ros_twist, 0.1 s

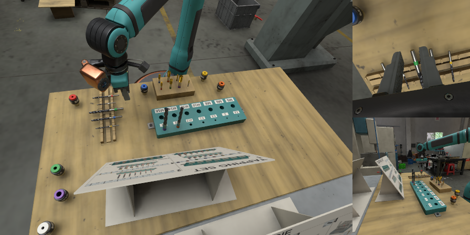R 302 -354 114, 2 9 -100, 96 -28 0, 23. Camera 751 -438 627, -46 33 -83, 45 89 11

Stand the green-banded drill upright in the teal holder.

twist: {linear: {x: -0.055, y: -0.176, z: -0.085}, angular: {x: 0.76, y: -0.18, z: 0.12}}
gripper: {position: 0.023}
